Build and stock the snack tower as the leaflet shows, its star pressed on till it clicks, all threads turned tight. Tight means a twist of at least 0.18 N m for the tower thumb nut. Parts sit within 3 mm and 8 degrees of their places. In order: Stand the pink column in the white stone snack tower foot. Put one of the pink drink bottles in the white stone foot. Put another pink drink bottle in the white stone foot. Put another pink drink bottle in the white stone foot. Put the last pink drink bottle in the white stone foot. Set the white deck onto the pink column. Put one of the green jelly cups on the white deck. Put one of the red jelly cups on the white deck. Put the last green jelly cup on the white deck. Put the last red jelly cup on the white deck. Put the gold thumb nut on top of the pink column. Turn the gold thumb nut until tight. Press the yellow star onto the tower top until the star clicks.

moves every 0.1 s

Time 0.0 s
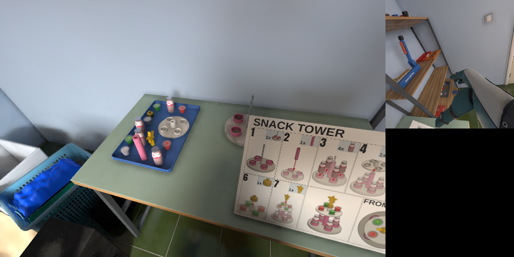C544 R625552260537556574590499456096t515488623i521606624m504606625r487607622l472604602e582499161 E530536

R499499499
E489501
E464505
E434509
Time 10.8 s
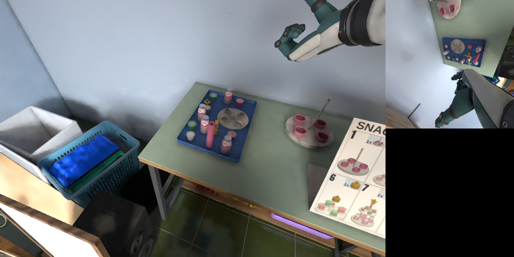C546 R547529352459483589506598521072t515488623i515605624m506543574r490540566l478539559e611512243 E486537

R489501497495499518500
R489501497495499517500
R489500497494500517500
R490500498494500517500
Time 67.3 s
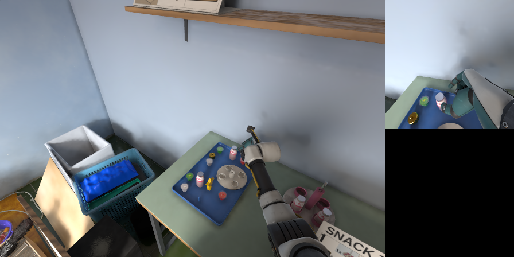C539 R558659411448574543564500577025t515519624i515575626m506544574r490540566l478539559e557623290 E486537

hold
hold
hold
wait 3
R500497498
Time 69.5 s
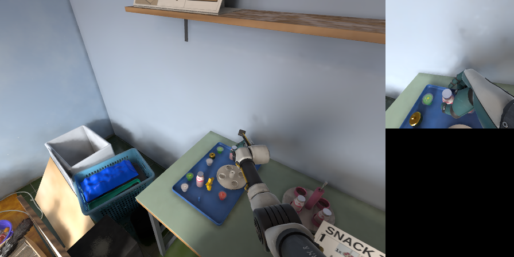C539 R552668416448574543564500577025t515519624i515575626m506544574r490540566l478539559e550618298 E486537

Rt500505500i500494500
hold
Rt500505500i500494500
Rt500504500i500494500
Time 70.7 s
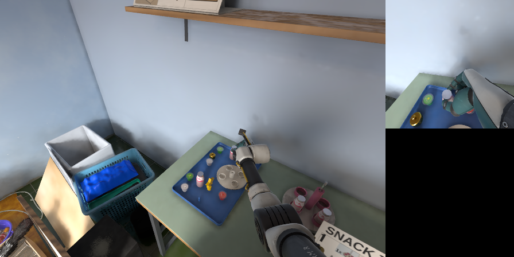C539 R553666416448574542564500577013t515526624i516564625m506544571r490540563l479539557e550618297 E486537

R506463501500492499500m500500497l501500498
R510454502500487500500m500500497r500500497l500500498
R514450502500483500500
R514452500500481500500m500500497r500501497l500500498
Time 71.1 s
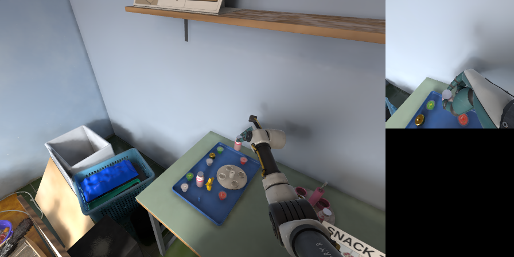C539 R557649417441575532548500588013t515526624i515564625m506544568r490540560l479540554e559615299 E486537

R514456497500481500500
R514458493500481500500m500500497r500501498l500501498
R514460488500480500500
R515464484500480500500t501513497m500501497r500501499l500501498
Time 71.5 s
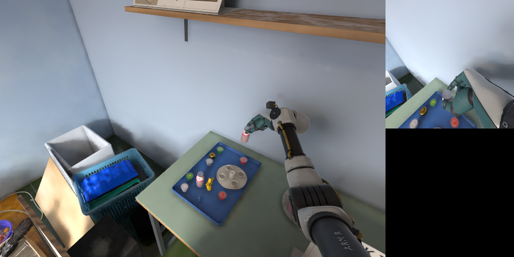C539 R563633413435575514521500598013t516526624i515564625m506544564r490541557l478540552e569605303 E486537

R518469480500481501500
R522475475500481501500
R526482468500481500500r499501499l500501499
R530491463500482500500
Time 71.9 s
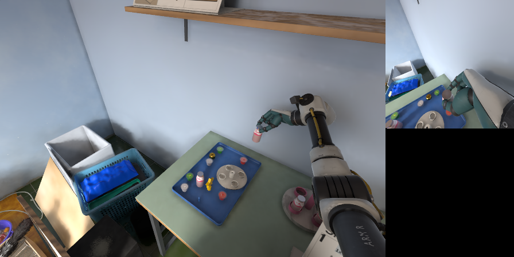C539 R572624402434575496494500600014t516526624i515564625m506545563r490542557l478541551e579596304 E486537

R532500460500485500500
R534508459500488500500
R534514460499490500500
R534518462499493501500
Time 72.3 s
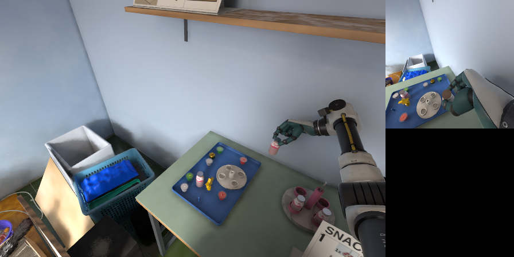C539 R587629386435574485478500597014t516526624i515564625m506545563r490542556l478542551e590593298 E486537

R534522464500496501500
R533525465500498500500
R533527467500501500500
R532528468500504500500
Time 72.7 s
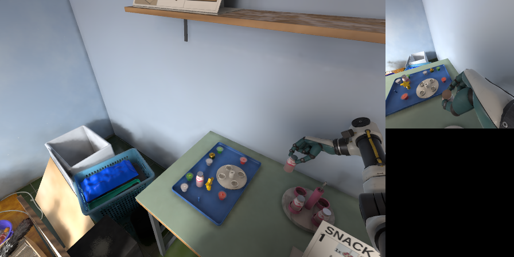C539 R602641373434574485477499597014t516526624i515564625m506545563r490542556l478542551e597592291 E486537

R531530470499508500500
R529530472499511499500
R524528476500513499500
R516523482500514500500
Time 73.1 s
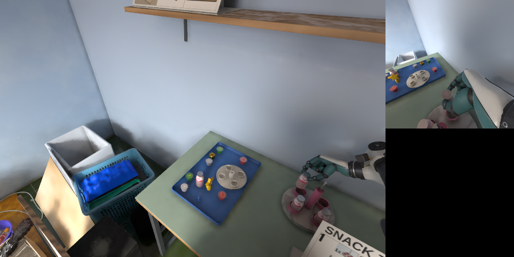C539 R614654363433574495493500600014t516526624i515564625m506545563r490542556l478542551e604595281 E486537

R508514489500511500500
R502505494
hold
hold
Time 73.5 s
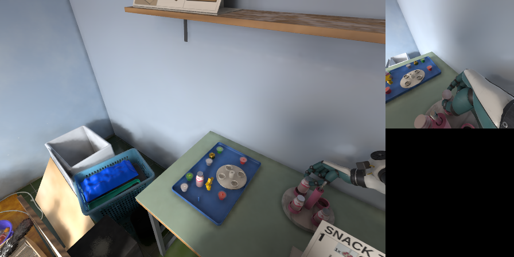C539 R615657362433574500500500600014t516526624i515564625m506545563r490542556l478542551e607595275 E486537

hold
hold
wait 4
R497497499
R496497498
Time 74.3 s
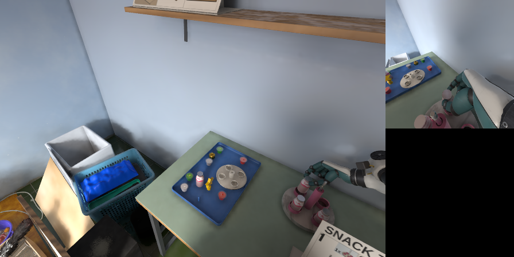C539 R615657362433574500500500600014t516526624i515564625m506545563r490542556l478542551e607595275 E486537

R497497498
hold
hold
R499502498
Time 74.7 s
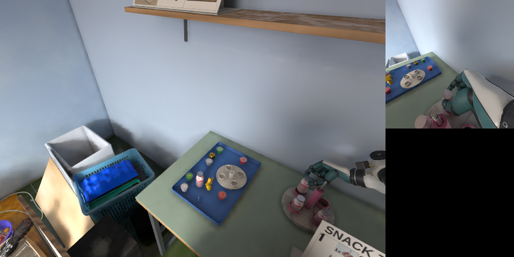C539 R615657362433574500500500600014t516526624i515564625m506545563r490542556l478542551e607595275 E486537

R500506499499500501500
R499507499
R498507499499500500500
R500509498
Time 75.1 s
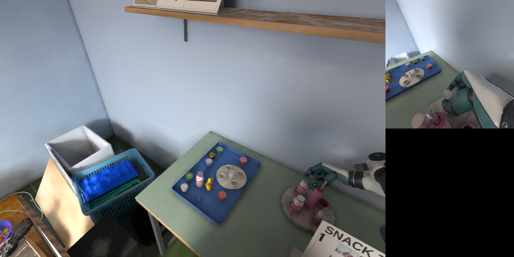C539 R616661362432573499500502600014t516526624i515564625m506545563r490542556l478542551e603597280 E486537

R498510498
R494506498
hold
Ri501489497r500501499
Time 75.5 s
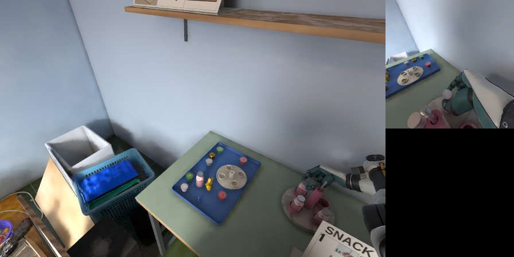C539 R616665362432574499500502600014t516526624i515564625m506545563r490542556l478542551e599595287 E486537

hold
R497497497t500510497i501492498r500501500
Rt500503499i501497499r500500501
Rt500499500i500501500
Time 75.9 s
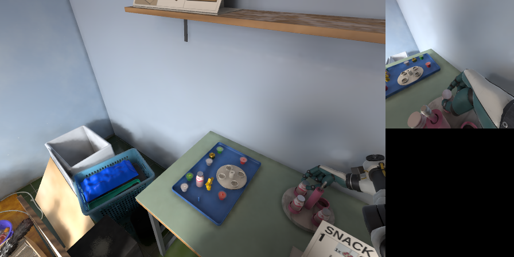C539 R616665362432574498500502600015t516525624i515565625m506545563r490543556l478542551e599596287 E486537

Rt500497500i500503500r500499500
Rt500495500i500505500
Rt499493500i500509500m500499505r500498504l501498502
Rt499495500i500507500m500499506r500499504l501498505
Rt499498500m500500506l500499504
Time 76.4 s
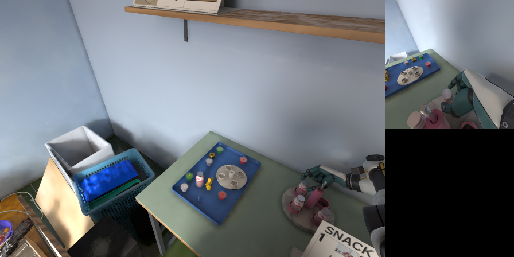C539 R616665362432574498500502600025t516519624i515573625m506544566r490541559l479540553e599596287 E486537

Rm500500506r500499506l499501504
Rm500500505r500499505l500499504e498497505
Rm500499505l501499504
Rr500500502l501499503
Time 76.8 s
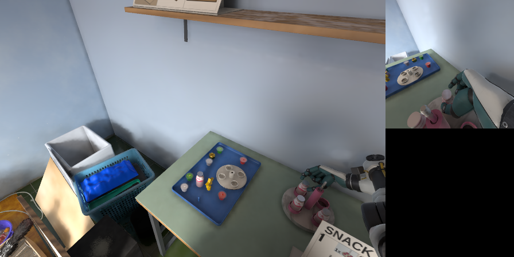C539 R616665362432574499500502600025t515519624i515575625m506544573r490540565l478539558e598595288 E486537

R498495497
R498489498e510506483
R497482498500499499500
R496479496500498499500
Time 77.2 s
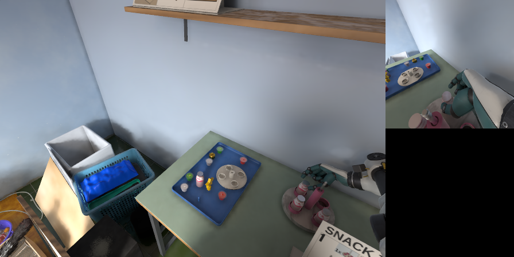C539 R616662362433574498499502600025t515519624i515575625m506543574r490540566l479539559e602597281 E486537

R496473499501498499500
R493461503501495497500
R490450508500493495500
R486446514500492495500
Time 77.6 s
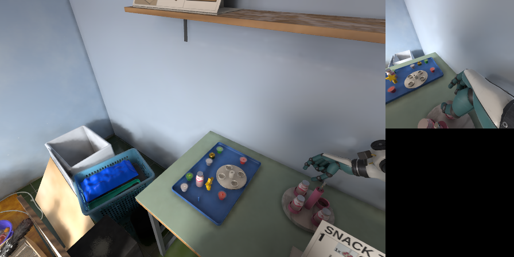C539 R614647364436577494492502600025t515519624i515575625m506543574r490540566l479539559e609592275 E486537

R481449519501491495500
R475453524501491495500
R469459526501492494500
R463464528502492494500
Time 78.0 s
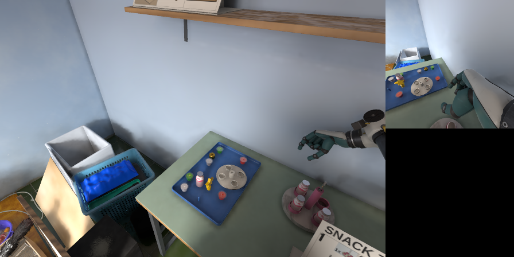C539 R605628374444582487480502598025t515519624i515575625m506543574r490540566l479539559e605589283 E486537

R459469527502491495500
R456474525502491495500
R452478523502491495500
R449484519502492494500
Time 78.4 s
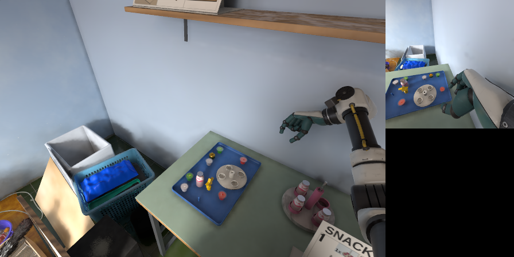C539 R587617385452586483468501595025t515519624i515575625m506543574r490540566l479539559e592591296 E486537

R447488516502492495500
R444492512503491495500
R443496508503491495500
R443501504503491495500
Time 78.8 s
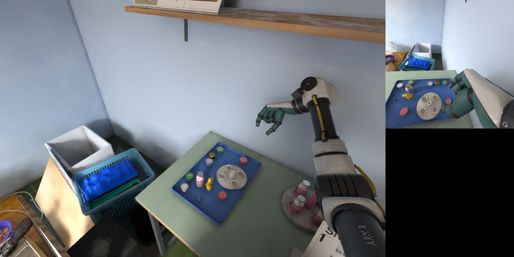C539 R565615390461590480456501590025t515519624i515575625m506543574r490540566l479539559e579596304 E486537

R444504501503492495500
R444508496503492495500
R445512493503491495500
R447516490503491496500
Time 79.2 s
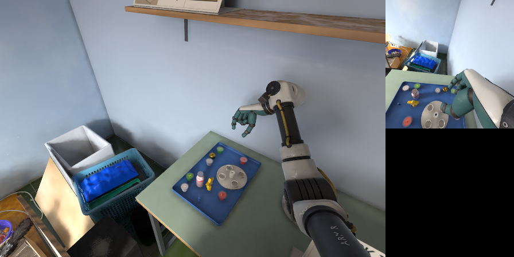C539 R542619390471594480445501584025t515519624i515575625m506543574r490540566l479539559e565603306 E486537

R449519488503491496500
R452525486503492496500
R456529485504492496500
R460534483504491496500
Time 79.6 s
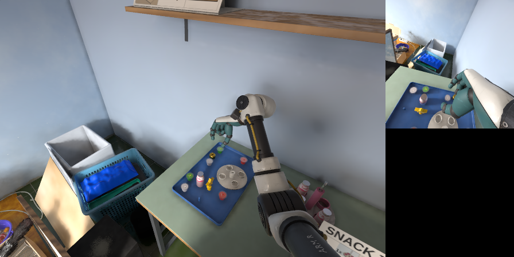C539 R522630385479596482435500576025t515519624i515575625m506543574r490540566l479539559e551613302 E486537

R464538483504491496500
R471543484504492496500
R478543486504492496500
R486538489503493497500
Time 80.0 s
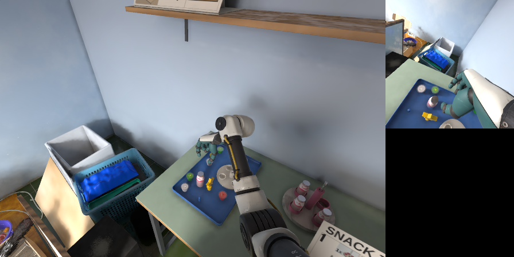C539 R510648378487598485426500568025t515519624i515575625m506543574r490540566l479539559e541621295 E486537

R492527493503495498500
R497513496
hold
R499498499
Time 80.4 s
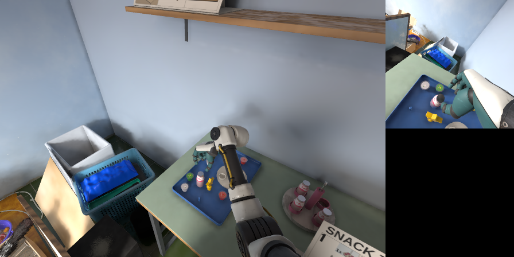C539 R508655377489598487423500564025t515519624i515575625m506543574r490540566l479539559e539623292 E486537

hold
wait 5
R501499499
hold
hold
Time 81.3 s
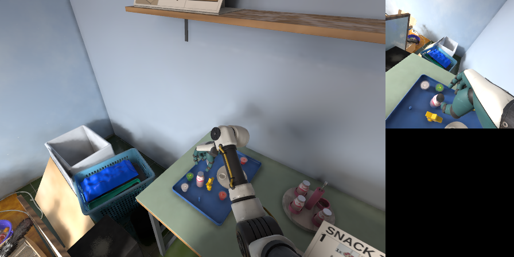C539 R509656377489598487423500564025t515519624i515575625m506543574r490540566l479539559e539623292 E486537

hold
R500506498
R500515497
R499521495
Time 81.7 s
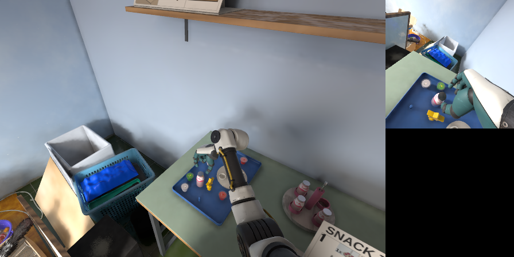C539 R509660376489598487423500564025t515519624i515575625m506543574r490540566l479539559e539624291 E486537

R497521496
R497519496
R498515497
R499507498
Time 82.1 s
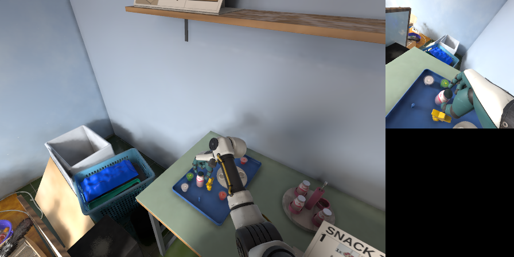C539 R508668375489598487423500564025t515519624i515575625m506543574r490540566l479539559e539626289 E486537

R499501498
hold
hold
Rt500505500i500496500
hold
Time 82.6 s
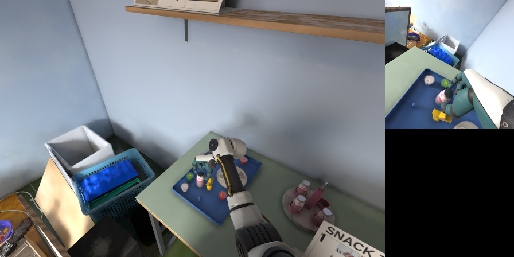C539 R508668375489598487423500564024t515520624i515574625m506543574r490540566l479539559e539626289 E486537

Ri500496500
Rt500503500i500496500
Rt500503500i500496500
Rt500503500i500496500
